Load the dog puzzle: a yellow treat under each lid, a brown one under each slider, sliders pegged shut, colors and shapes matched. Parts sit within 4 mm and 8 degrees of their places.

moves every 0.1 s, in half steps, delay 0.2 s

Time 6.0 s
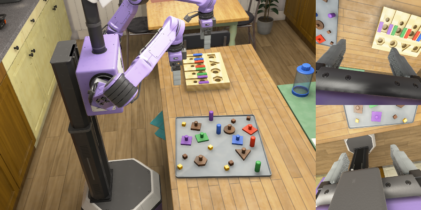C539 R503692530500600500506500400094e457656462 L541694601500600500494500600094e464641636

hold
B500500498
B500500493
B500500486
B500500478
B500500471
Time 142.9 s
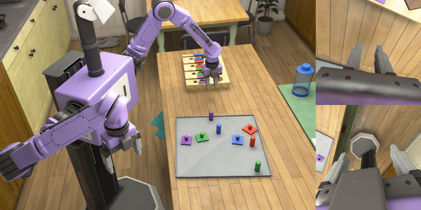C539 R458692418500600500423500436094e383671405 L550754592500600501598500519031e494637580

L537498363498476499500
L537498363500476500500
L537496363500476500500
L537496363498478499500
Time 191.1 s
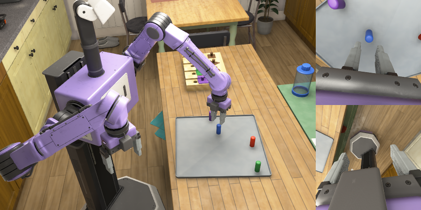C539 R458692417500600500423500436094e383671405 L548753526500600500576500434033e488643548

L511546514
L511556514
L507550508
L503534504
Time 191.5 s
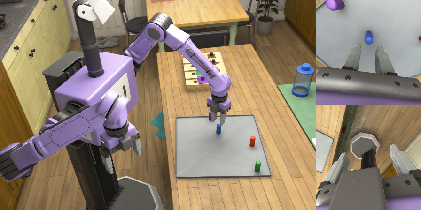C539 R458692417500600500423500436094e383671405 L548756527500600500576500434033e490644548

L499520502
hold
hold
L500502500
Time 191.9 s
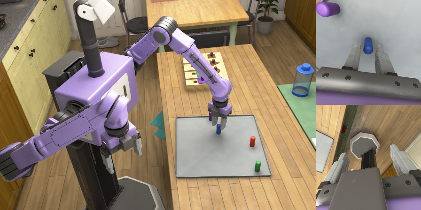C539 R458692417500600500423500436094e383671405 L549762528500600500576500434033e494647548

L500502500500500500467
hold
hold
hold
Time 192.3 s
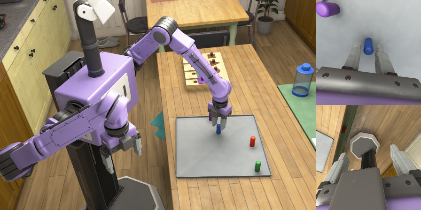C539 R458692417500600500423500436094e383671405 L549763528500600500576500434032e494648548

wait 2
L499476502
L498450508
L497422525
L494410550e455450538
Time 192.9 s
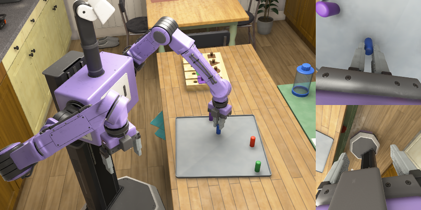C539 R458692417500600500423500436094e383671405 L549762528500600500576500434019e494647548

L491414580
L487430607
L483454623
L483472632
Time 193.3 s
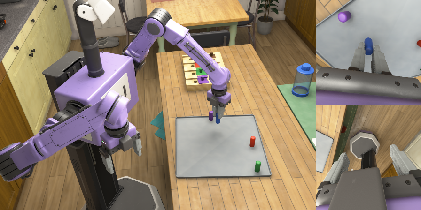C539 R458692417500600500423500436094e383671405 L549749535501600500575499434019e487639554

L482486635e482474565
L483494638e486480562
L482498640e488486561
L482500640
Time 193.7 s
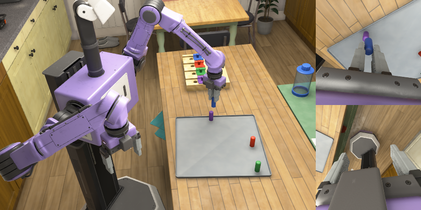C539 R458692418500600500423500436094e383671405 L546742556500600499576499434019e483633566

L482500640
L484500639e493496561
L482502640e498500541
L482502640e505502522
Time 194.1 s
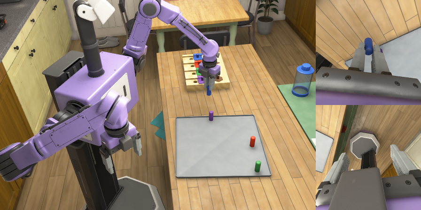C539 R458692417500600500423500436094e383671405 L543742579500600499576499434019e480631578

L482500640e508504526
L484498639
L484500641e511510547
L485500643e515512547
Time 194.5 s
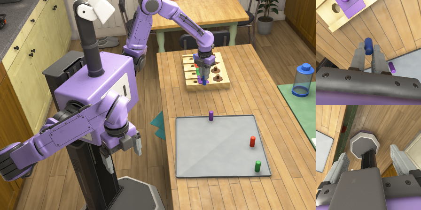C539 R458692417500600500423500436094e383671405 L540742602500600499576499434019e480631585

L485500643e515516552
L484500641e511518561
L484500641e507522568
L483500643e506526571
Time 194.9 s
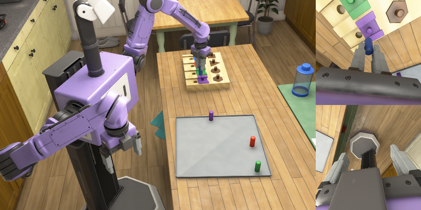C539 R458692418500600500423500436094e383671405 L537742625500600499576499434019e482632593

L483500643e507530572
L483500643e511534570
L484502641e515540567
L484504641e517546566
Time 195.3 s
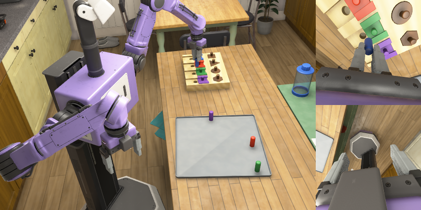C539 R458692417500600500423500436094e383671405 L534742648500600499576499434019e483637606

L483508638e517552566
L483514632e521558563
L487526611e529560551
L490536586e529556541
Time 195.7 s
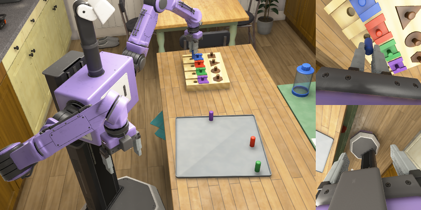C539 R458692417500600500423500436094e383671405 L532743671500600499576499434019e485644617

L495538553
L499532526
L500520509
hold
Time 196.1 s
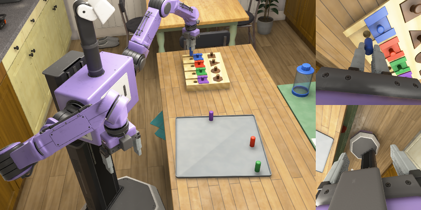C539 R458692418500600500423500436094e383671405 L529748687500600499575500434019e489653625

hold
hold
L500514500
L499526502
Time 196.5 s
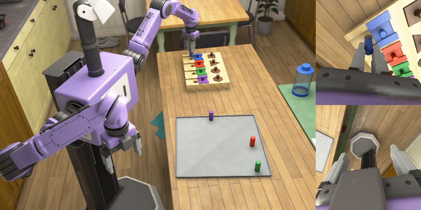C539 R458692417500600500423500436094e383671405 L529751688500600500575500434019e490655626

L499530502
L501528503
L502530501
L501534498
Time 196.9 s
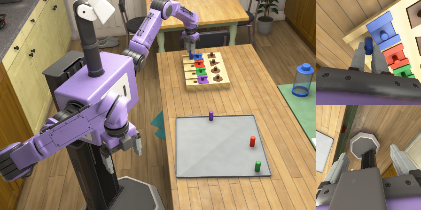C539 R458692418500600500423500436094e383671405 L529755688500600500576500434019e491656627

L501536498
L500528500
L500518500
hold
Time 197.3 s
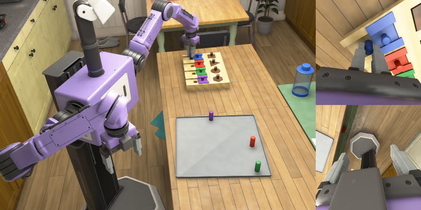C539 R458692418500600500423500436094e383671405 L530760688500600500576500434019e492659629

hold
hold
hold
L499500502500500500510
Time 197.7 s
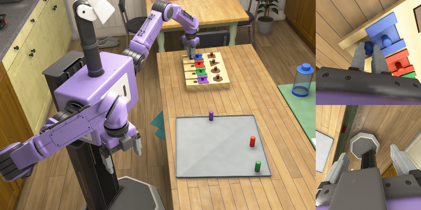C539 R458692417500600500423500436094e383671405 L530761688500600500575500434019e492660629

L500500500500500500508
hold
L500500500
hold
hold
